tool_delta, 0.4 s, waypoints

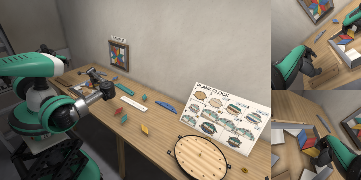R -371 724 1121, -2 100 0, -7 0 100, 28, tips 15 17 124, 15 76 126, 6 45 64, -10 41 57, -22 41 51. L -636 578 1183, 0 100 1, -64 1 -76, 28, tips 15 -17 124, 15 -77 126, 6 -43 74, -10 -40 66, -22 -39 59. Base. Camera 764, 1 57 82, 100 -2 0

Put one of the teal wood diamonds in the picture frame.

R498500496500500500502t500498500i500503500m500499509r500499507l501498508 L500501500499500500501t500499500m500500499r500500500l500500500 B500500500
